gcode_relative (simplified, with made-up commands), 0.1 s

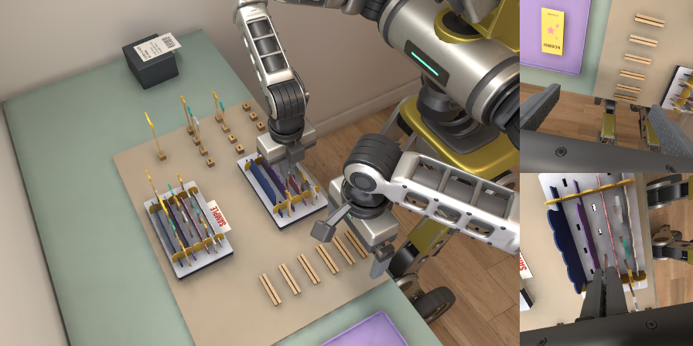R 383 -51 104, 0 0 -100, -100 0 0, 3. L 404 207 221, 0 0 -100, -2 -100 0, 110. Base. Camera 684 481 920, -24 -55 -80, -88 47 -6

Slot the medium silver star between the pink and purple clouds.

T1 G91 G1 X-0.5 Y0.0 Z-2.4 A0.0 B0.0 C0.0 S0.2
